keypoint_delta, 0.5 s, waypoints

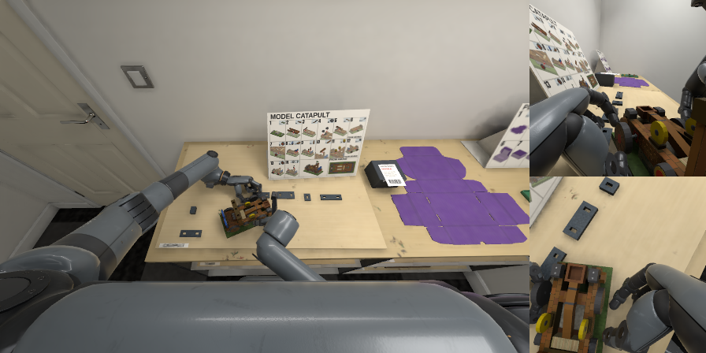R -15 648 222, -70 67 25, 70 70 9, 13, tips 17 26 124, 25 67 125, 6 44 75, -13 40 67. L -45 676 346, 52 63 -57, -85 35 -39, 20, tips 16 -21 108, 26 -70 109, 6 -45 63, -14 -43 56. Base. Head 0 56. Camera 714, 0 83 56, 100 0 0

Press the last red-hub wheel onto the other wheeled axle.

R499501505503502501497496500t500500500i500501500m500500500r500500499 L506500497508493502483504489t502492497i500507498m500500500r500500500 B500500500
